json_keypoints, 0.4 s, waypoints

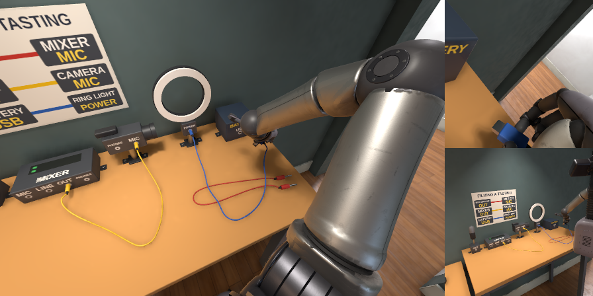R 391 -469 84, 18 -6 -98, -6 -100 5, 6, tips 15 25 91, 15 50 91, 6 38 52, -9 36 46. Base. Head -40 46. Camera 113 -53 550, 53 -45 -72, -64 -77 0
{"arm": {"points": [368.7, -461.2, 201.8, 391.4, -455.7, 83.4, 389.8, -481.9, 84.8], "thumb": [15.4, 25.1, 90.7], "index": [15.0, 50.3, 91.5], "middle": [5.6, 37.8, 51.7], "ring": [-8.7, 36.5, 45.8]}, "base": [0.0, 0.0, 0.000], "head": [-0.699, 0.798]}

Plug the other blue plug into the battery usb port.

{"arm": {"points": [369.0, -460.8, 201.7, 391.4, -458.5, 83.5, 390.2, -478.4, 84.5], "thumb": [15.6, 34.3, 86.7], "index": [16.6, 41.2, 85.8], "middle": [5.6, 37.8, 51.6], "ring": [-8.7, 36.5, 45.7]}, "base": [19.8, 61.0, 0.000]}
